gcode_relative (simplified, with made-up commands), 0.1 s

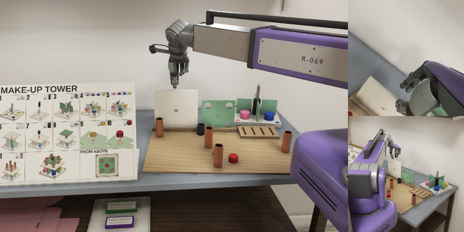R 711 366 204, 1 -2 -100, 99 -13 1, 22, tips 15 27 122, 23 65 123, 6 65 123, -8 32 78, -18 32 70. Base. Camera -376 524 538, 91 -13 -39, -14 -99 -1

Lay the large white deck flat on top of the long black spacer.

G91 G1 X-1.2 Y5.9 Z-1.3 A0.1 B0.3 C-0.7 S20.4
M100 (thumb) 0.0 1.3 0.0
M100 (index) 1.0 -1.1 0.0
